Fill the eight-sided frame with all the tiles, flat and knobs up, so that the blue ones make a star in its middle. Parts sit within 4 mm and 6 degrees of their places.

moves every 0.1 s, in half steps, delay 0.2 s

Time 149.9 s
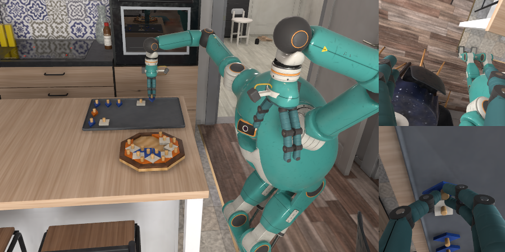C529 R460663620500600495509495401002t500491646i512509647m488511647e526605659 L552601411500600501466499594126t500575645i512426647m488426647e619572427

R517490409500472500500
R518498397500468500500
R520500392500466500500
R520500392500466500500e439498459
R520500392500466500500e438494453
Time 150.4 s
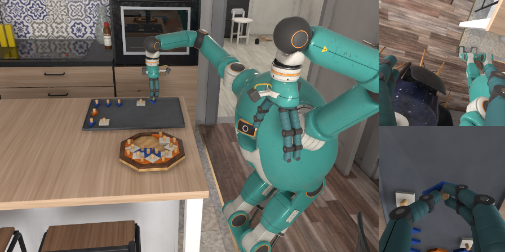C529 R465660595501600495535495407002t500491646i512509647m488511647e514606653 L552601411500600501466499594126t500575645i512426647m488426647e619572427

R520500392500466500500e436494445
R520502394500468498500
R520500392498466498500
R520500392498466500500
R520500392498466500500
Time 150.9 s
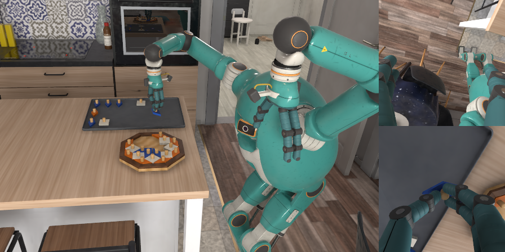C529 R470660565503600496563495423002t500491646i512509647m488511647e496605637 L552601411500600501466500594126t500575645i512426647m488426647e619572427

R520498392498466500500e449492408
R520498392498466500500
R520500392500468500500
R520502394500468500500
R519502398498468500500e477502405
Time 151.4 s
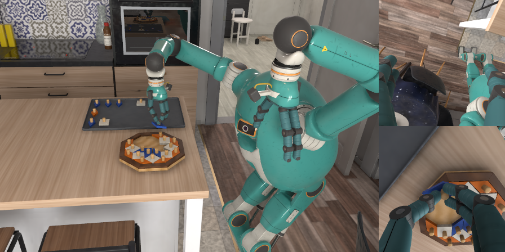C529 R476660535504600497585495447002t500491646i512509647m488511647e482605611 L552601411500600501466500594126t500575645i512426647m488426647e619572427

R518504405498470500500e486500407
R515506422498476500500e491504424
R511508441498482500500e495508444
R506506466498488500500e498504468
R501506485
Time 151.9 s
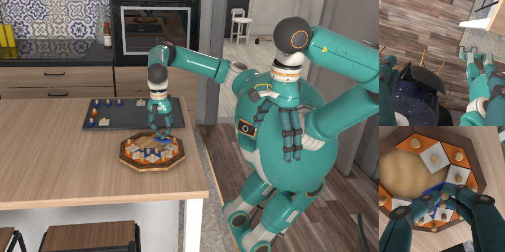C529 R480661511504600497595495470002t500491646i512509647m488511647e478606588 L552601410500600501466499594126t500575645i512426647m488426647e619572427

hold
R500502500500500500500
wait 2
R500508500500502500500
R498516500502506502500
R498522500502506502500
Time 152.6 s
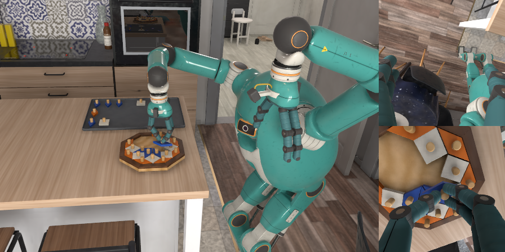C529 R480662509504600497596495473002t500491646i512509647m488511647e478606586 L552601410500600501466499594126t500575645i512426647m488426647e619572427

R498520500500504500500
R500514500500502500500
hold
R500500500
hold
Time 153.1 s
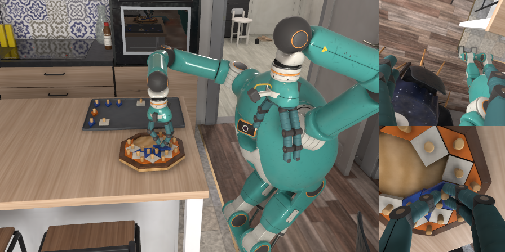C529 R480667509504600498595496469002t500491646i512509647m488511647e478608585 L552601411500600501466499594126t500575645i512426647m488426647e619572427

hold
R500502500
R500504500500502500500
R500508500
R500510500
R500510502
R500508502
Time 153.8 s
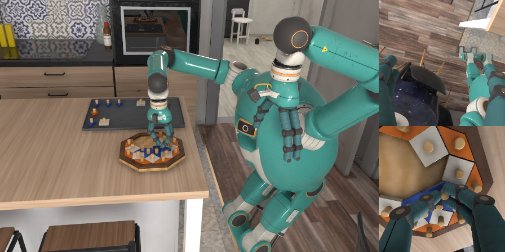C529 R480668509504600498595496468002t500491646i512509647m488511647e477609585 L552601411500600501466499594126t500575645i512426647m488426647e619572427

R500506500
R500506500
hold
hold
hold
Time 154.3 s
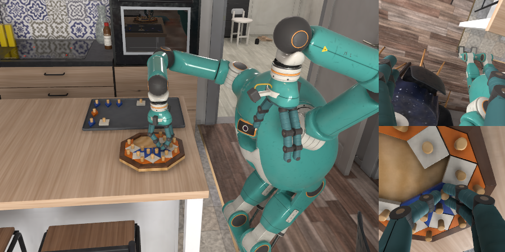C529 R480670510504600498595496468002t500491646i512509647m488511647e477610586 L552601411500600501466499594126t500575645i512426647m488426647e619572427

R500502500t500502499i500499499m500498499
Rt500501500i500499500m500499500
R500502500t500498500i500502500m500502500
R500500500t500497500i500503500m500503500
R500490500t500496500i500504500m500504500
R500476500t500492500i500508500m500508500
R498464502t500491499i500508499m500507499
R494460509500502500500t500494499i500505499m500504499
R483468530500510500500i500502500e503480528
